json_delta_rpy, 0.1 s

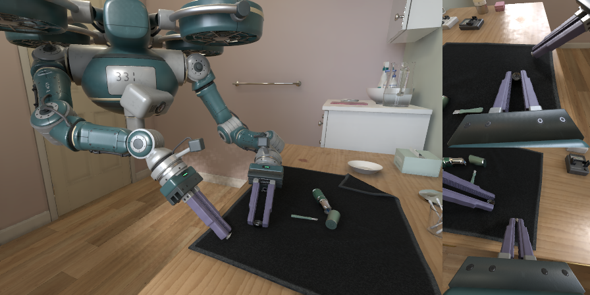R 451 143 24, 48 55 -68, 76 -65 0, 6. L 433 231 18, 68 -51 -54, -60 -80 0, 20. Camera 829 5 291, -91 33 -25, 33 94 0

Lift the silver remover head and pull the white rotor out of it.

{"right": {"grip": 0.27}, "left": {"grip": 0.40}}
